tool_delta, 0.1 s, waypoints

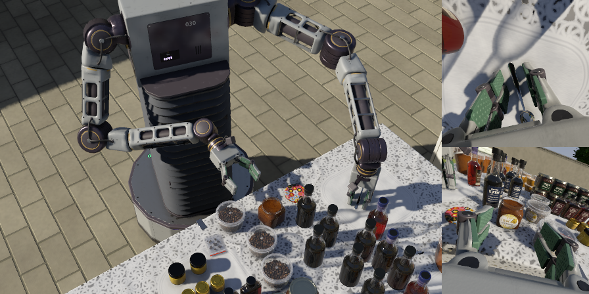R 32 1341 1071, 56 23 -80, -82 0 -58, 82. L 402 1395 1033, 0 100 -1, -91 0 42, 36. Camera 1419, -3 74 67, 100 4 0

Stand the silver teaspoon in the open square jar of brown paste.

R500500500501500499500 L500500508500500501500
